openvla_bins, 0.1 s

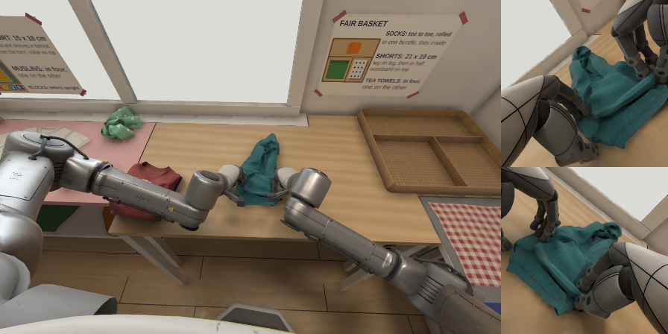R 91 90 739, -9 62 78, -15 -78 61, 0, tips 17 39 135, 25 53 135, 7 55 137, -12 51 131. L -43 76 751, 10 54 84, -28 82 -50, 44, tips 14 -21 134, 25 -81 135, 6 -81 135, -12 -81 132. Base. Head 9 52. Camera 1496, 0 -62 -78

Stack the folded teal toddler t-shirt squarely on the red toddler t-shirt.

128 128 128 128 128 128 0 128 128 128 128 128 128 128 128 128 128 128 128 128 128 128 128 128 128 108 128 127 128 128 129 128 128 129 128 128 129 128 128 128 128 128 128
